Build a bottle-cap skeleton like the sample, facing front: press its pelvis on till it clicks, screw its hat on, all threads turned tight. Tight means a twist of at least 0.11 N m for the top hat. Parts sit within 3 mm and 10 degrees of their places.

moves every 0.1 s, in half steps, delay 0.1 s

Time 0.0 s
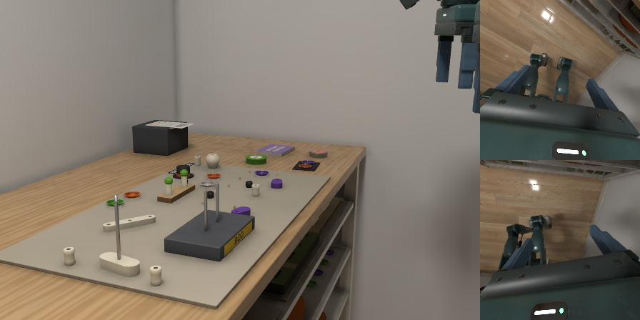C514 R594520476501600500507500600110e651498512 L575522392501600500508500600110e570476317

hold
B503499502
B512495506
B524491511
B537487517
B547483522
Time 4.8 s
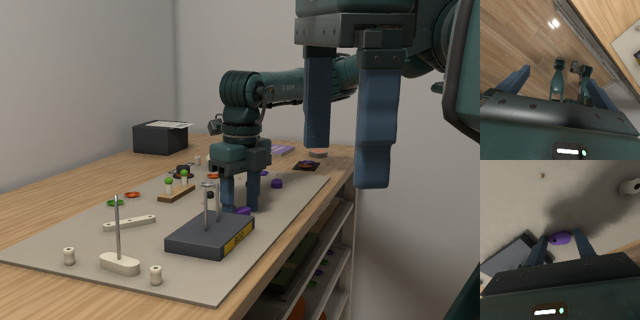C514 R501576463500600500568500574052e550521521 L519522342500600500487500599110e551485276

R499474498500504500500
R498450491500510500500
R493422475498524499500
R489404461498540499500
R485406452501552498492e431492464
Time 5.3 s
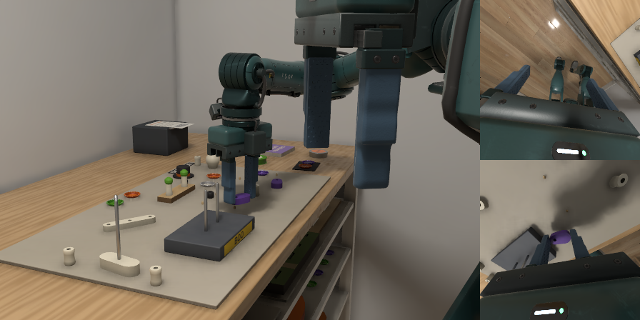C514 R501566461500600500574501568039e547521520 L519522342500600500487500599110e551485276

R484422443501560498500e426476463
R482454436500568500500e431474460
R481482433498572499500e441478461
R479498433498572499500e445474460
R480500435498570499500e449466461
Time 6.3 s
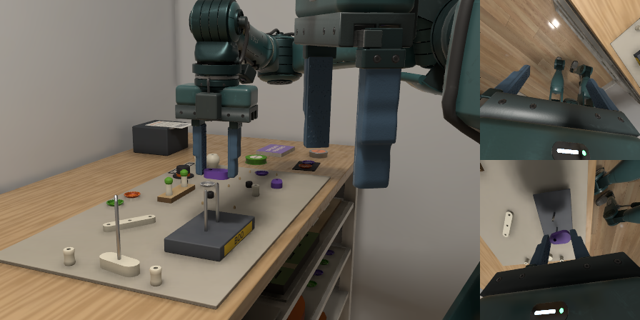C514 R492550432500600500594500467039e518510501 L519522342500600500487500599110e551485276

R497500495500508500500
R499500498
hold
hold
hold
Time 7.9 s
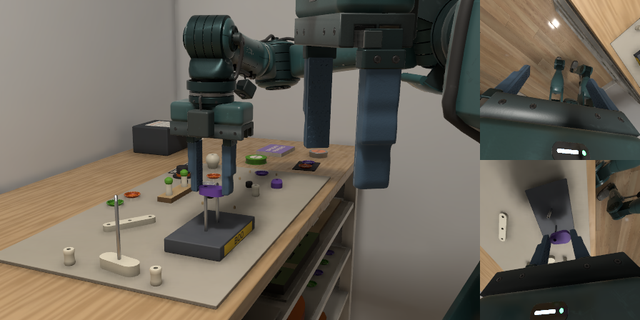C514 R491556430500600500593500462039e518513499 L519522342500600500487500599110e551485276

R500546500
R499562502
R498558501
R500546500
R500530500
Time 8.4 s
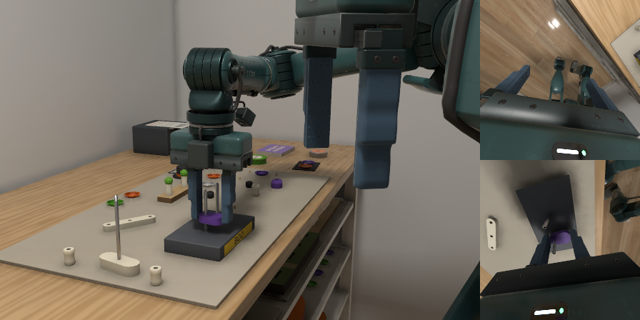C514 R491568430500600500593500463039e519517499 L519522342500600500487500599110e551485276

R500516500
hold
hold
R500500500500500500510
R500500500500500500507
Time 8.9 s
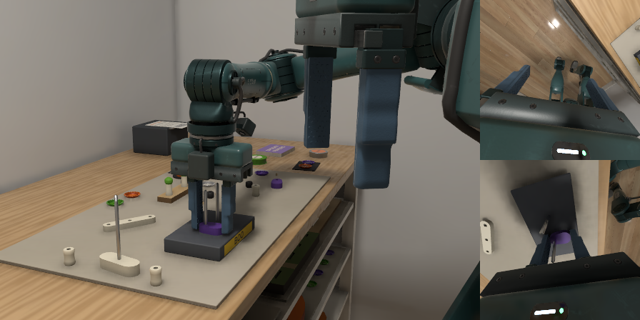C514 R491570430500600500593500462041e520519500 L519522342500600500487500599110e551485276

hold
hold
R500486500
R500458500
R500430500
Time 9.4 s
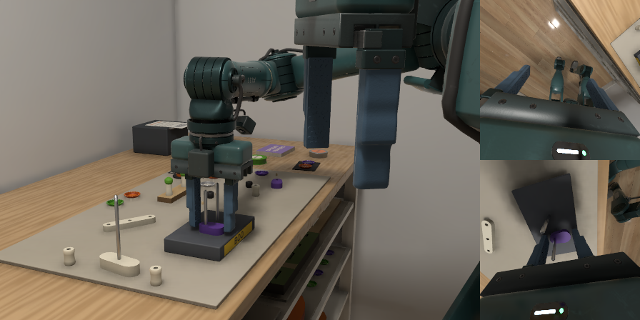C514 R491568430500600500593500462046e520519500 L519522342500600500487500599110e551485276

R501414502500502500500
R511424524500512500507
R524448564500530500500
R537480599500546500500
R544506618498556499500
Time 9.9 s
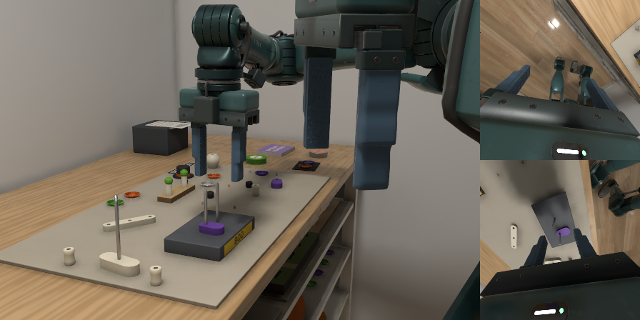C514 R494551439499600500586501449053e522511504 L519522341500600500487500599110e551485276

R548524625498558499500
R548532625501558498500
R548534625501558498500
R548534625501560498500
R548534625500560500500
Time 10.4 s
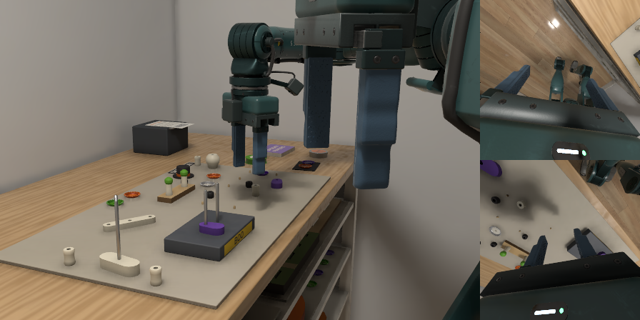C514 R506558471500600499549499413053e553503526 L519522342500600500487500599110e551485276

R548534625500558500500e621444516
R544530618502554501500e603452504
R538526603500548500500e578460497
R533524585501538498500
R524518564500530500500
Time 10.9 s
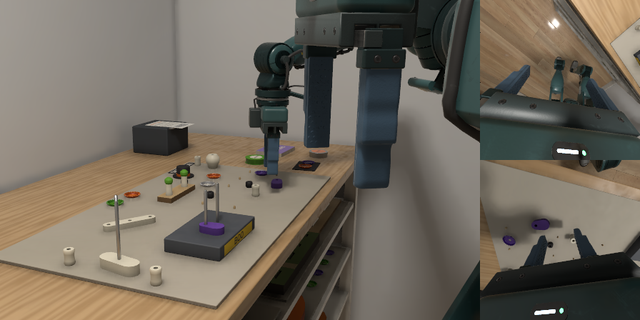C514 R517566501500600499502499400053e582489530 L519522342500600500487500599110e551485276

R516512543502520501500
R509506526502512501500
R505502512
R501500504500502500500
R500500500
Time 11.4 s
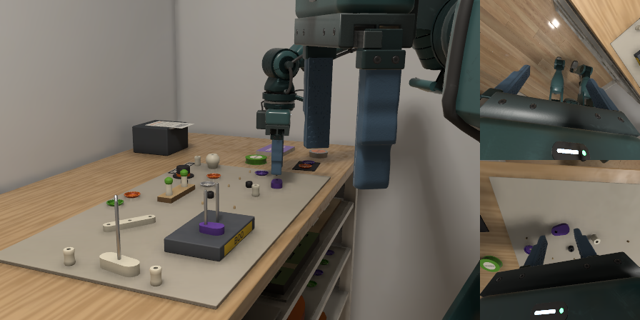C514 R521568509500600500489500401053e588486529 L519522342500600500487500599110e551485276

hold
hold
R501522498
R501540496
R501542496
R500528500
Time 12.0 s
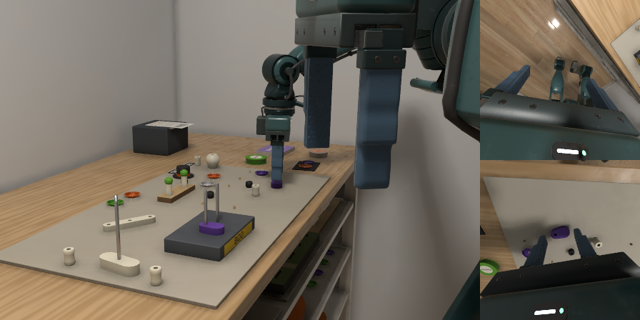C514 R521572509500600500489500401053e586486529 L519522342500600500487500599110e551485276

R500514500
R500504500
hold
hold
R500500500500498500481
R500496500
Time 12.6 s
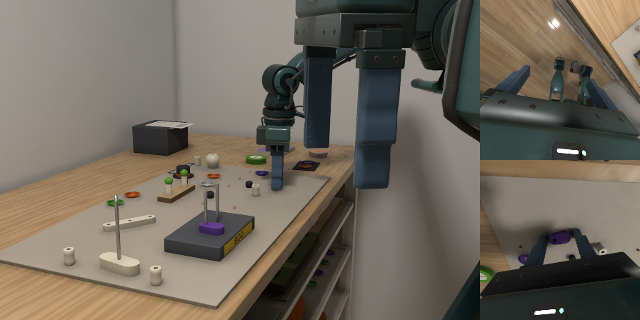C514 R521576509500600500489500401053e585487529 L519522342500600500487500599110e551485276

R496478493501496498500
R492458479500488500500
R480450444500470500500
R468454413500452500492
R460460392500442500500
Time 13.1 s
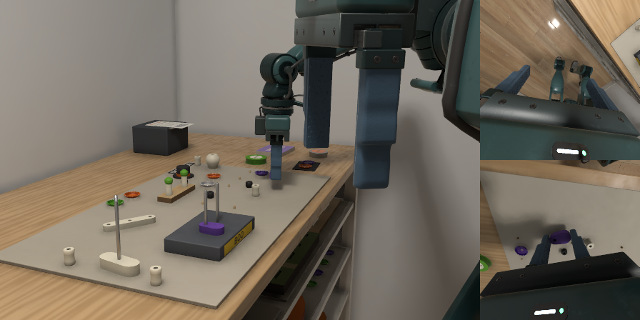C514 R519569503500600500499500400039e584487529 L519522342500600500487500599110e551485276

R457462387500440500500
R459462387500438500500
R459464387500438500500
R457464387500438500500
R457464387501438498500
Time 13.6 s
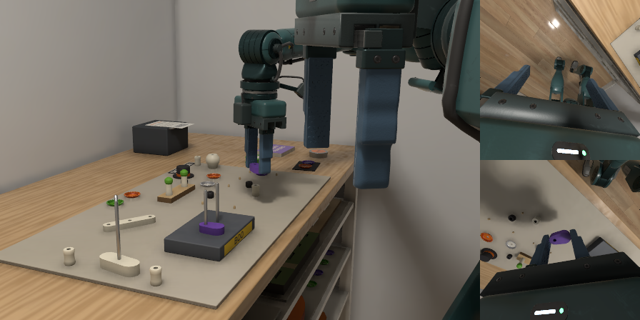C514 R507558472500600500556500417039e554503526 L519522342500600500487500599110e551485276

R461466394500442500500e381536443
R465472404500448500500
R472480420500456500500
R478488435498466499500
R482494455500476500500
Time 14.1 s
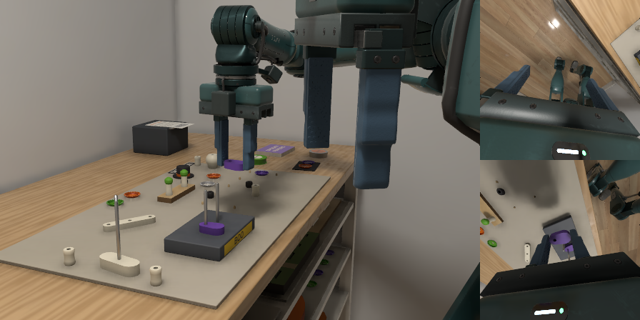C514 R499551449500600501586500450039e532509514 L519522342500600500487500599110e551485276

R488498471500484500500
R493500483499490502500
R497500491498494501500
hold
hold
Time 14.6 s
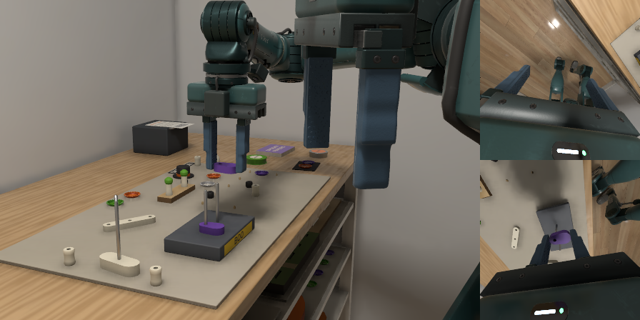C514 R496550441500600500593500463039e526510509 L519522342500600500487500599110e551485276

R500500500
hold
R499502498
R495512494
R494522492
R495524494
R498520499502500501500
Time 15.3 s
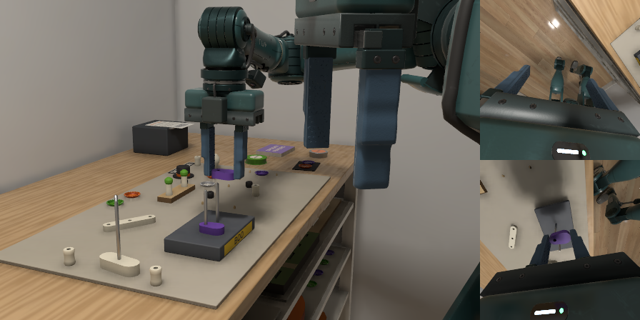C514 R495554440500600499593500463039e525512508 L519522342500600500487500599110e551485276

R500520500
R500524500
R500538500
R499550502
R498554501
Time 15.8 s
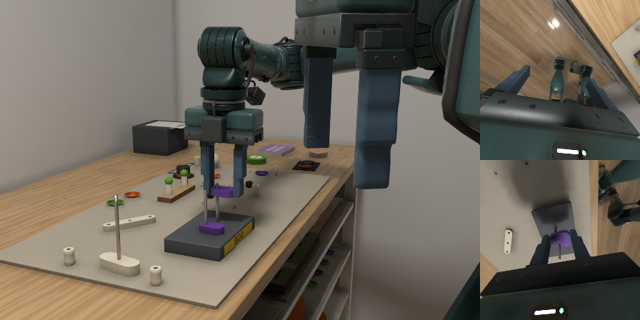C514 R495561440500600500593500463039e526514508 L519522342500600500487500599110e551485276

R498550499
R500538500
R500524500
R500512500
hold
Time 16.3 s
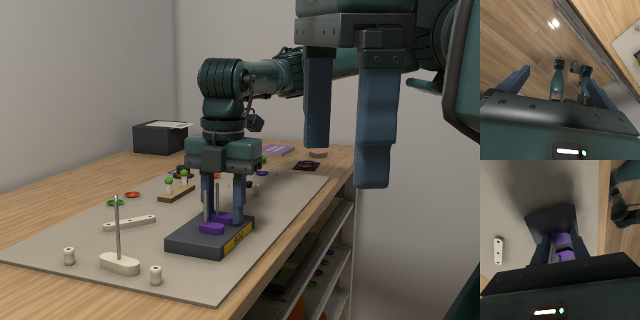C514 R495571440500600500593500463039e527518508 L519522342500600500487500599110e551485276

hold
R500500500500500500510
R500500500500500500507
hold
R500500500
R500486500
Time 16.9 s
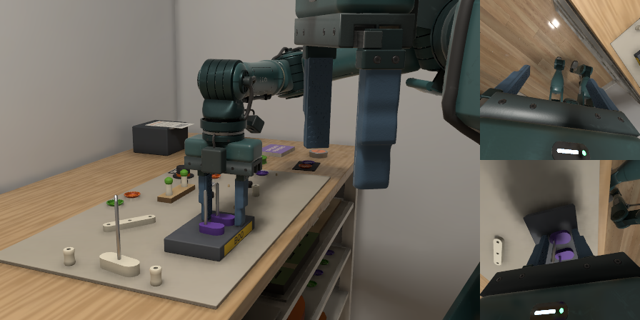C514 R495571440500600500593500463046e527518508 L519522342500600500487500599110e551485276

R500458500
R500430500
R500414500
R508424521500500500483
R517454560501498498500
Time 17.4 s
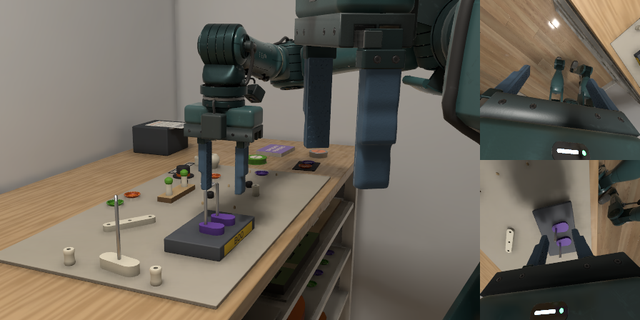C514 R495554441499600500593501463041e526512509 L519522341500600500487500599110e551485276

R527490598501494498500
R533522619500492500500
R536540624500494500500
R536544624500494500500
R532542616500494500500
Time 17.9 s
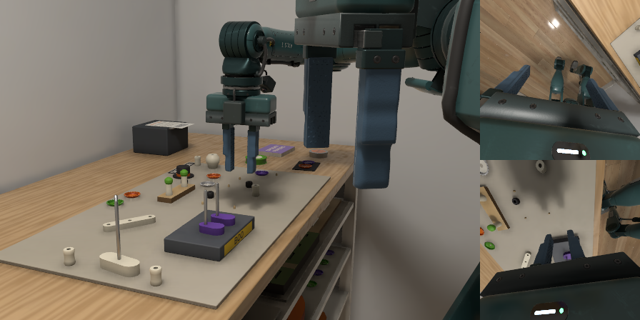C514 R502558467500600500595500467029e547506523 L519522342500600500487500599110e551485276

R529538603500494500500
R522530584500494500500
R518522564
R512514543502498501500
R507508525
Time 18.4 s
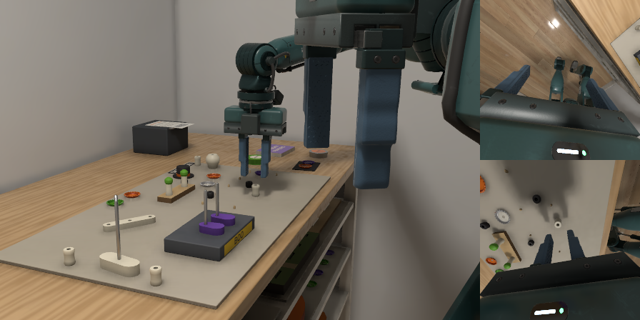C514 R509566490500600499596500472029e570495530 L519522342500600500487500599110e551485276

R503504511
hold
hold
R499522502
R501540504
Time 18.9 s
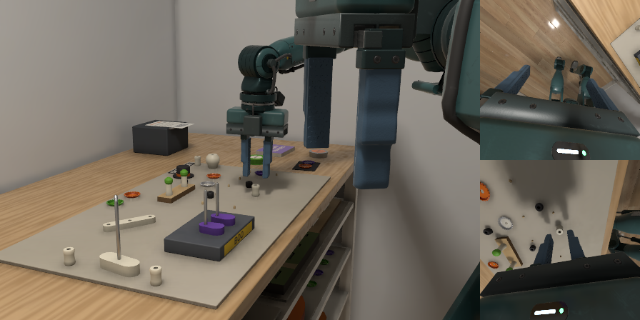C514 R509567492500600500596500472029e572494530 L519522342500600500487500599110e551485276

R501542502
R500530500
R498516499
R500504500
hold
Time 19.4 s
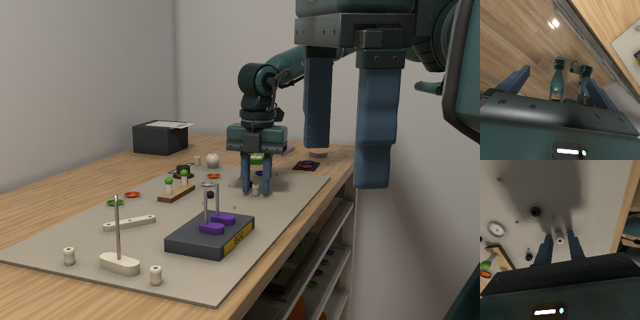C514 R509575492500600500596500472029e570495530 L519522342500600500487500599110e551485276

hold
R500500500500500500482
hold
hold
hold
R498496499
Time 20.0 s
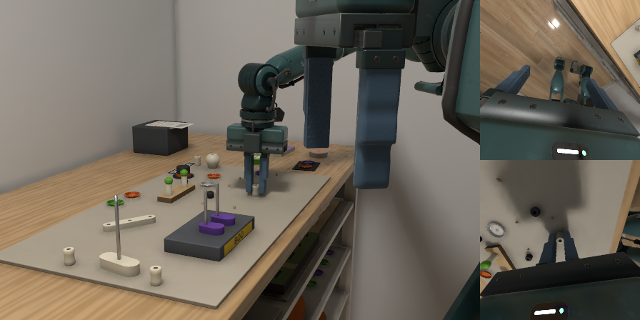C514 R509575492500600500596500472015e570495530 L519522342500600500487500599110e551485276

R497476491500500500494
R493452475500500500504
R481442440
R470442407
R463446388e400548478
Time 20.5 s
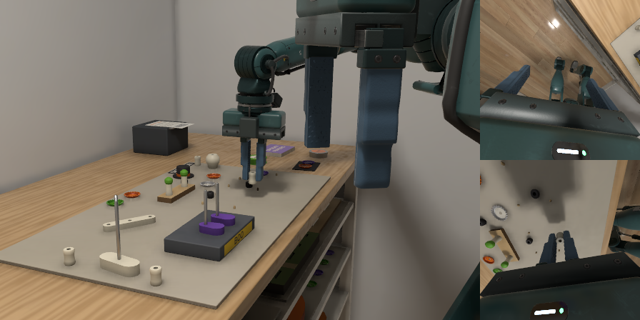C514 R506565484499600500596501472015e567497530 L519522342500600500487500599110e551485276

R462446386
R460446383
R462450384499500498500
R462460386
R464470391
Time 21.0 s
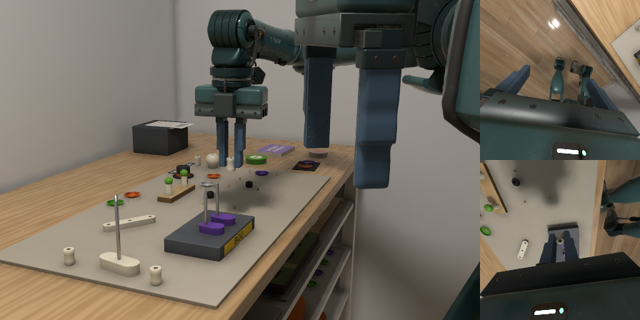C514 R495551451501600500596499472015e533509515 L519522342500600500487500599110e551485276

R470484405
R475494423
R483498447e462496459
R488498465e477488474
R492498479e487484488
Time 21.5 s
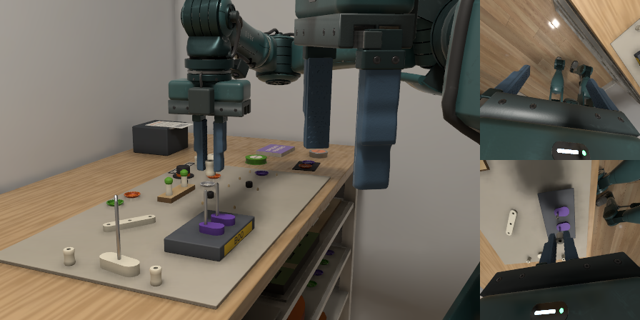C514 R490548433501600500596500472015e519511501 L519522342500600500487500599110e551485276

R495500488e494488494
Re498492499
hold
hold
hold
R498514499
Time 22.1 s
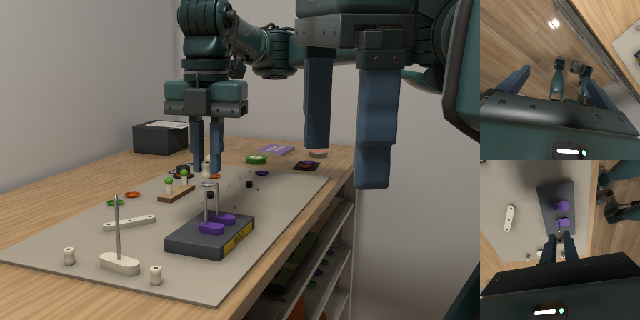C514 R489548431500600500596500472015e517508499 L519522342500600500487500599110e551485276

R496528499
R496530499
R498524499
R500526500
R500534500
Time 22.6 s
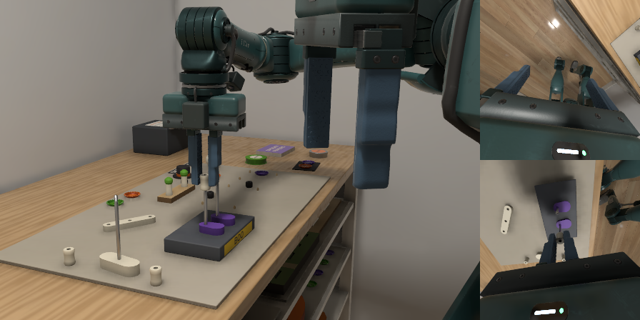C514 R488554431501600500596500472015e518511499 L519522342500600500487500599110e551485276

R500546500
R500552500
R500546500
R500530500499500502500
R500514500
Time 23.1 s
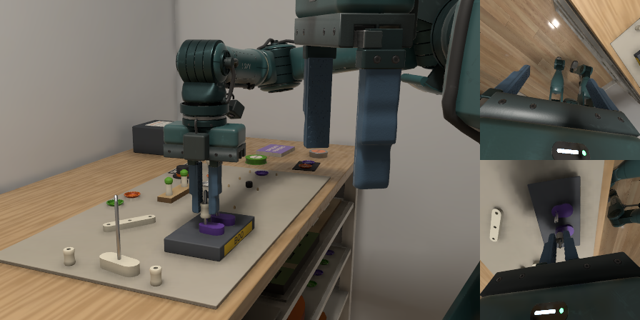C514 R488565431501600500596499472015e519515500 L519522342500600500487500599110e551485276

hold
hold
hold
R500500500500500500510
R500500500500500500507
hold
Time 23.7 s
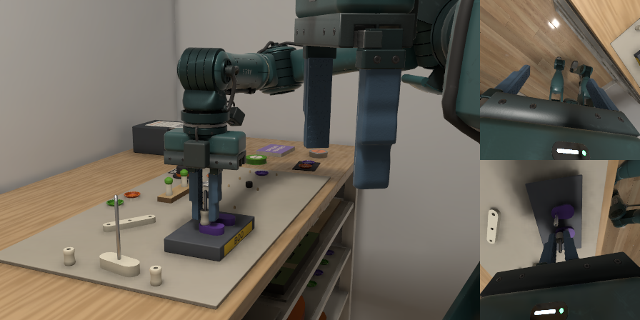C514 R488566431500600500596500472019e519515500 L519522342500600500487500599110e551485276

hold
R500486500
R500462500
R499438504500498500507
R500424515
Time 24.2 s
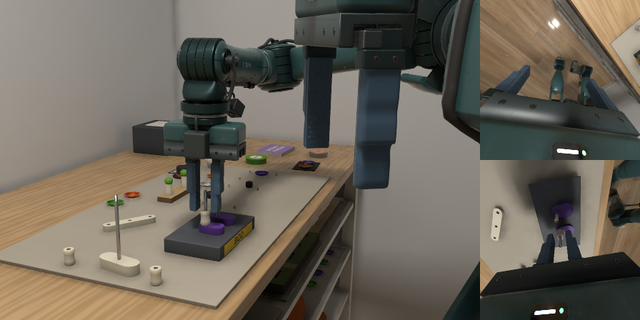C514 R488561431500600500596500473022e519514500 L519522342500600500487500599110e551485276

R495436543500496500500
R491466583500490500500
R488494614501486498500
R489506626501484498500
R486512628500484500500
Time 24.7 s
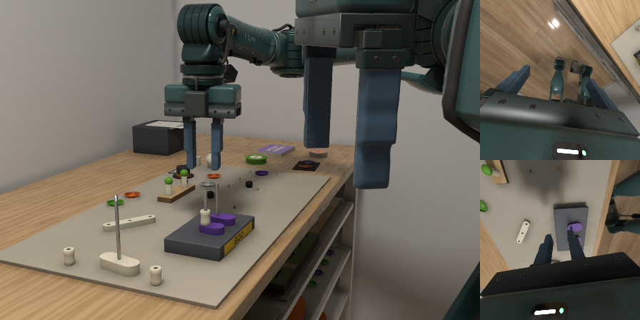C514 R486551450500600500598500480029e526508509 L519522342500600500487500599110e551485276

R486514628500484500500
R486518628502484501500
R486518628502484501500
R488518628502484501500
R486516628500484500500
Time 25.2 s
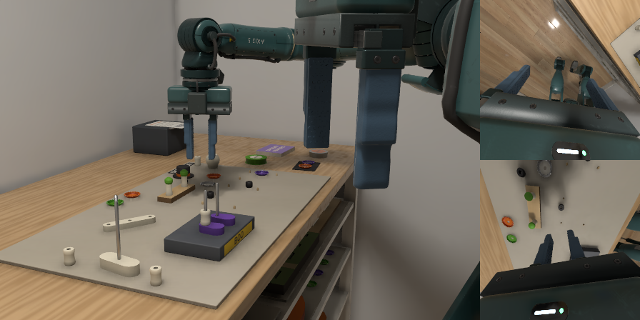C514 R483555483500600500600500495029e545505522 L519522342500600500487500599110e551485276

R486516628500484500500
R486516628501484502500
R488518628501484502500
R487518626502484501500
R487518626502484501500
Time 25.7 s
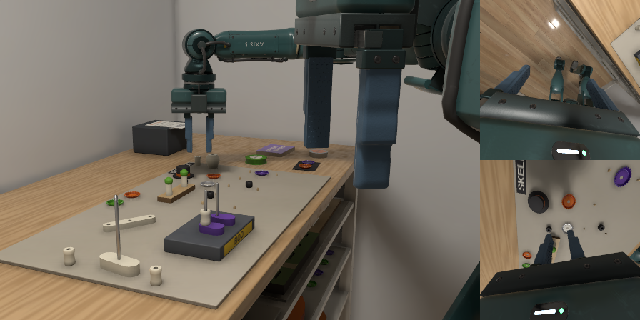C514 R479560520500600499599500510029e554503526 L519522342500600500487500599110e551485276

R486516621502484501500
R488516614502486501500
R489514597502488501500e466504488
R491514579502490501500
R491514556502492501500
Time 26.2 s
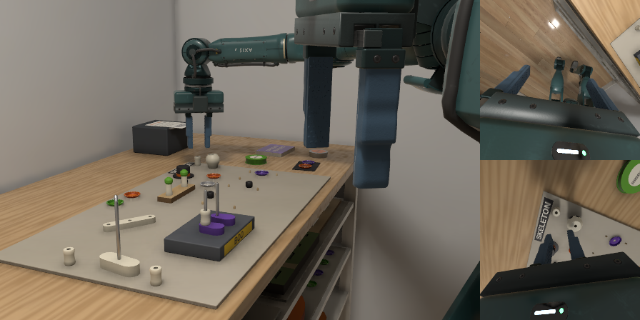C514 R476564546500600500598500521029e549504524 L519522342500600500487500599110e551485276

R493516536
R494510519500498500500
R498506508500498500500
hold
hold
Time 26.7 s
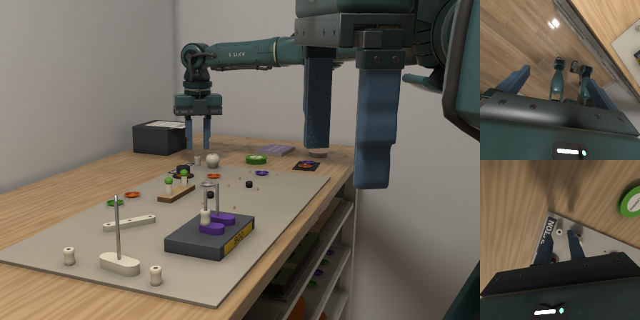C514 R475567553500600500597500524029e543506522 L519522342500600500487500599110e551485276

hold
R498520501
R498540501
R498542499
R500530500
R500514500
